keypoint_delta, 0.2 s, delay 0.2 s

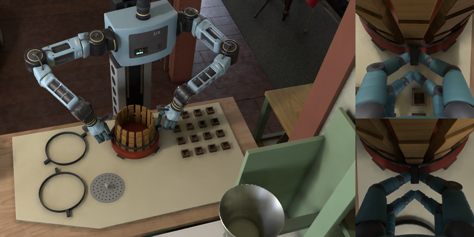R -213 1519 1176, 40 91 11, 28 -1 -96, 6, tips 19 -11 129, 19 11 130, -19 4 129, -19 -5 129. L 40 1520 1251, -40 91 -12, -28 0 96, 6, tips 19 11 129, 19 -12 130, -19 -6 130, -19 3 130. Base. Camera 2455, 5 76 65, 100 -7 0

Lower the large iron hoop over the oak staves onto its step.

R499500500500499504502499495t500496500i500503500m500503500r500497500 L500499500500501502502501494t500503500i500496500m500497500r500504500 B500500500
